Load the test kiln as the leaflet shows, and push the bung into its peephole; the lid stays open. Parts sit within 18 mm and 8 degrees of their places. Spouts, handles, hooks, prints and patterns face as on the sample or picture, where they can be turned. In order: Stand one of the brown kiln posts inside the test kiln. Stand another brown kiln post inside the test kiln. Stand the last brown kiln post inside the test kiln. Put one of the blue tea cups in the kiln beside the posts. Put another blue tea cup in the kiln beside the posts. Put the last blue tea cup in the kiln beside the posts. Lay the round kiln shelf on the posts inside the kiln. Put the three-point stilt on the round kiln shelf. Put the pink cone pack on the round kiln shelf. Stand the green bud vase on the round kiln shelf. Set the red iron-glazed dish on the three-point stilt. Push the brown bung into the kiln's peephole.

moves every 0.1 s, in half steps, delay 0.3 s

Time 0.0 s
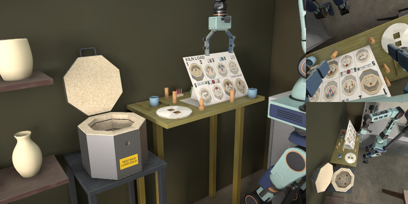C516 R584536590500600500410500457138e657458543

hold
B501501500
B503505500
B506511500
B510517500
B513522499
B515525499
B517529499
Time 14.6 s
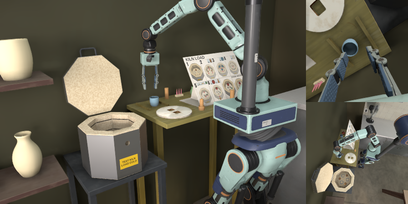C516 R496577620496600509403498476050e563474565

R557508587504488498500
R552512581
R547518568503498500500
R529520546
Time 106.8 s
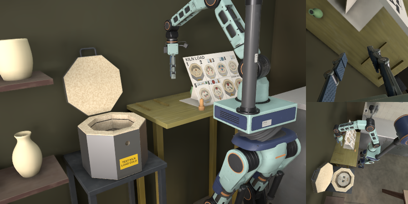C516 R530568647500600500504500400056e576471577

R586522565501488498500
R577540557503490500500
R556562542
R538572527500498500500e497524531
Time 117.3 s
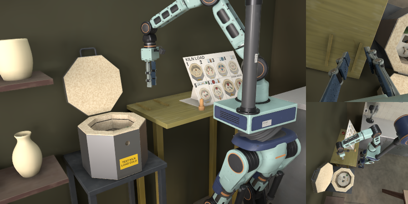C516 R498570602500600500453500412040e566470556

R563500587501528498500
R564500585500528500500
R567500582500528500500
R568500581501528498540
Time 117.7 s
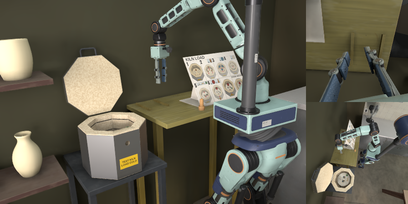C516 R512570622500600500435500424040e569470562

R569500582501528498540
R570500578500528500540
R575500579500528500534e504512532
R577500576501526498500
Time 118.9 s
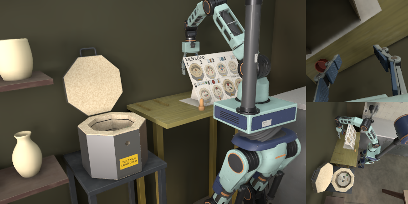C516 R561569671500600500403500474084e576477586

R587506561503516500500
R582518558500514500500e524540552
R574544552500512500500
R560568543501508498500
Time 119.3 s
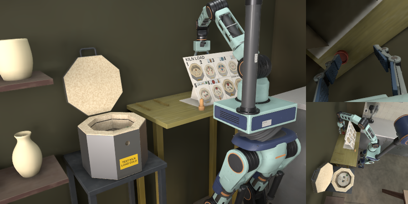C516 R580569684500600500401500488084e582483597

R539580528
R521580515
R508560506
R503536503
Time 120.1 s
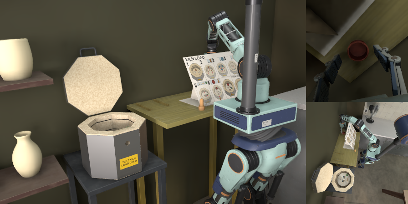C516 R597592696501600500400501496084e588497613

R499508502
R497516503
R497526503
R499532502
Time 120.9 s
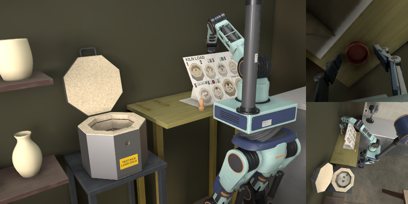C516 R597598697501600500400501496084e587500614

R500502500500500500460
R499500502500500500460
R499500502500500500490
R500500500500500500490
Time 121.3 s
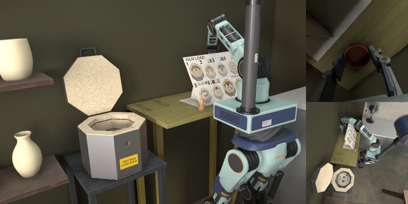C516 R597601697500600501400500496058e587501615

R500500500500500500490
hold
hold
R500488500
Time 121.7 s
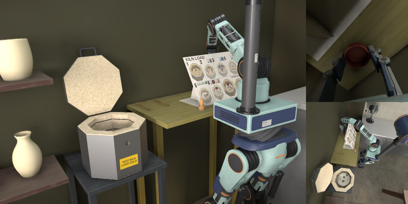C516 R597601697500600501400500496057e587501615

R498470499
R498444499
R497422497500498500500
R491406492498496499500
R480402486498496499500e492466472
R464424472500496500500e482464466
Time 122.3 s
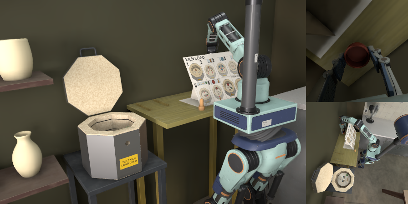C516 R596594697500600501400500496057e588498613

R446452462500496500500
R432478450498494499500
R419492444497494500500
R413500439499494502500
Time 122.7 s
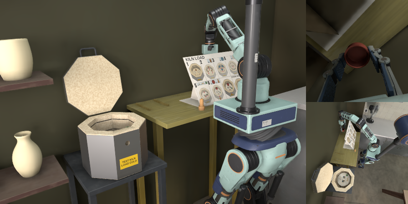C516 R592575693500600501400500493057e586490607

R411500438500494500500
R412500436500494500500
R411500438499494502500
R413500439499494502500
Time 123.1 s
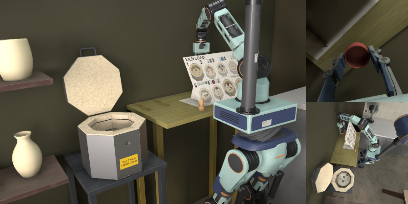C516 R575572682500600501401500489057e579483596

R412500436500492500500e471486457
R414500435500492500500e471488457
R416498435497492500500
R416500432497492500500
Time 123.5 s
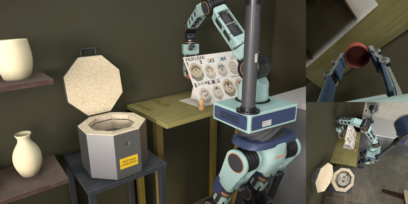C516 R556572668500600501401500484057e574478586

R416500432500492500500
R419500432500492500500
R417500430499492502500
R420500430499494502500
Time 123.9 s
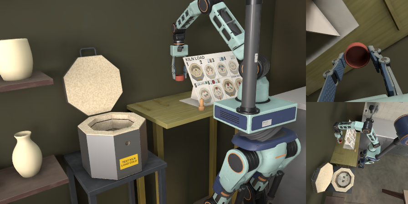C516 R537573654500600500402500478057e568475577

R422500431500494500500
R422500429500492500500
R420500427499492502500
R421500426499492502500e473508467
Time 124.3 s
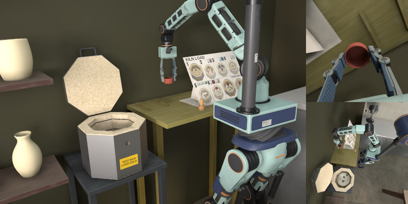C516 R519573639500600500404500473057e564474569

R421500426499492502500
R421500423500492500500
R426500427500494500500
R426500427499494502500
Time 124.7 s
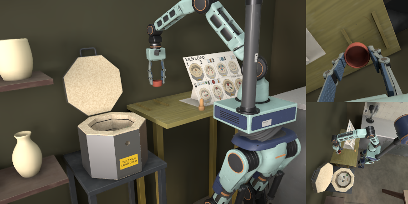C516 R502573623500600501405500467057e559475563

R424500426499494502500
R424500423500494500500
R425500424502494501500
R425500424500494503500
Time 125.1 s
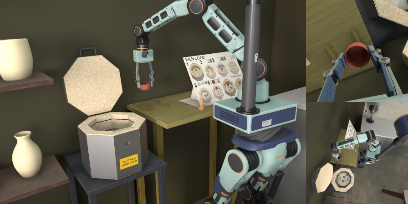C516 R485573607500600501407500463057e553479557

R424502423499494502500
R425508424499494502500
R424516426
R429528429500496500500
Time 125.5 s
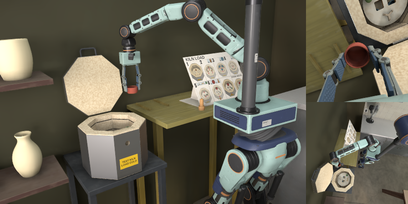C516 R468572590500600501409500458057e545485551

R433542433500496500500
R439562438
R452574452
R467582467
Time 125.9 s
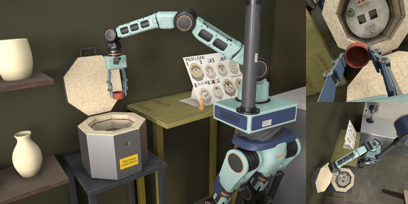C516 R452576574500600501411501455057e535496547

R480580480
R489562491
R496538499
R502516501
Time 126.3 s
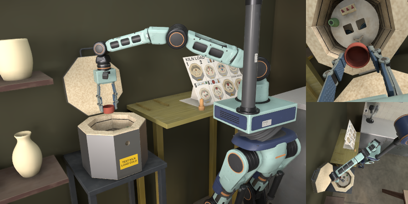C516 R442591563501600502411501454057e527512545

hold
hold
hold
R500510500
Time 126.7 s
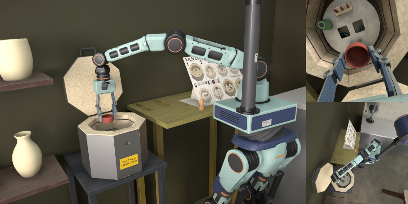C516 R440601562500600501411501454057e525516544

R500524500
R501540498
R501548498e494518492
R501546498
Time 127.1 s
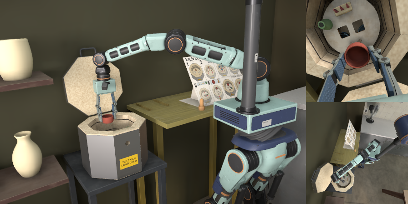C516 R440601562500600501411500454057e525516544

R500536500
R500524500
R500516500500500500512
R500508500
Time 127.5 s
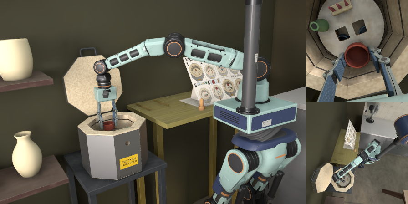C516 R440611562500600501411501454057e524520543

hold
hold
hold
hold
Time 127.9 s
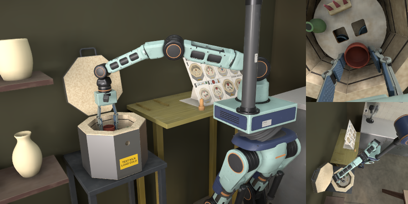C516 R440615562500600501411501454066e523522544

R500488500
R500472500
R504448501504504501500
R513430503508508499500
R535418506514512499500
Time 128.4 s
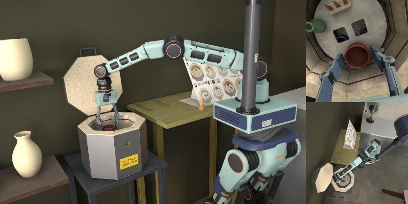C516 R440614562500600501411501454070e523521544

R551424511516516500500
R539452507510510501500
Re510482503
R500504503501500498487e500496518
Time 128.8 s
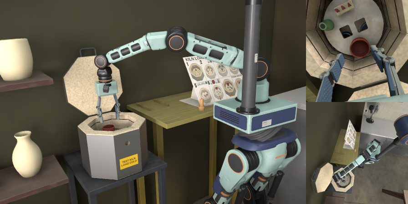C516 R444600562500600507409503459070e527510540

R523490507507506498500e516474503
R563472512514516499500e542438472
R592468515521522500500e557424454
R601476520524524499500
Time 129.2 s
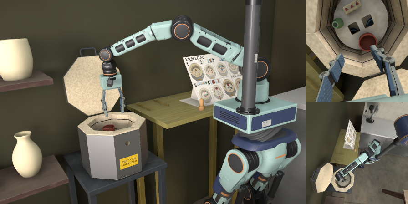C516 R449595564500599512407504464070e532502538

R603486521525526498500
R598494520527526496500
R598498520528526498500
R597498519527526499500
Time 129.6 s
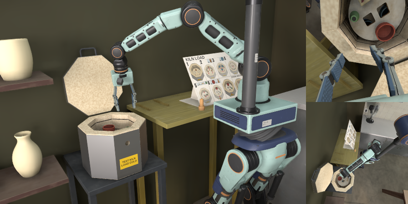C516 R466589567502597525403507479064e543487531

R595498520525526498500
R595500520527526496500
R598500520528526498500
R600498518527528499500
